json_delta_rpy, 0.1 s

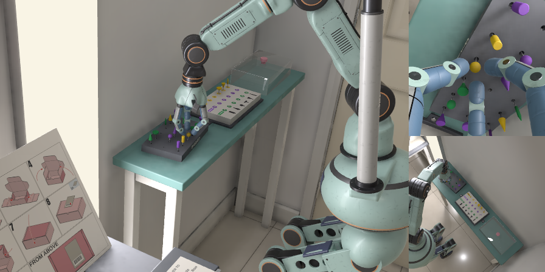R 414 264 61, 0 0 -100, 99 14 0, 20, tips 0 -18 147, 15 9 147, -16 9 147. Base. Camera -288 1576 872, 39 -78 -49, -87 -48 9

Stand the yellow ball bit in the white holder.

{"arm": {"position": {"x": -0.1, "y": -0.1, "z": -2.0}}}
